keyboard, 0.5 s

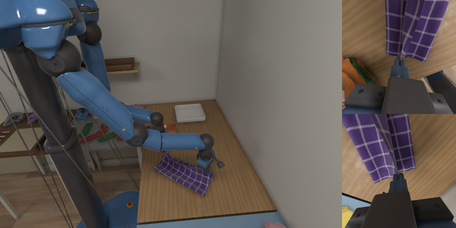R 149 805 727, 9 99 14, 61 -16 78, 2. L -85 805 901, 8 100 2, -61 7 -79, 2. Camera 895, -2 53 85, 100 5 0

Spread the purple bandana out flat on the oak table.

R> d1 r1 w1 x1 L> x2
